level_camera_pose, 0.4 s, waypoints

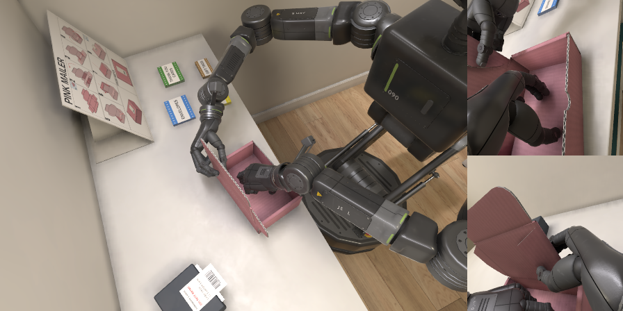R -66 662 344, 53 34 -78, -82 -1 -57, 7, tips 15 39 122, 23 61 124, 6 61 123, -10 42 59, -22 41 53. L 39 763 340, 0 100 0, 90 0 -44, 58, tips 15 -10 124, 24 -83 125, 6 -83 125, -10 -40 66, -21 -39 60. Base. Camera 781, -4 86 50, 100 5 0
R484665336553534422418499443007t500500500i500500500m500500500r500500500l500500500 L510691335500600500590500456058t500500500i500500500m500500500r500500500l500500500 B500500500

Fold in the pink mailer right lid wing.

R484665338553534422418499443016t500492502i500504501m500505502r500499504l501498504 L510693335500600500590500457054t501495500m500498501l500501499
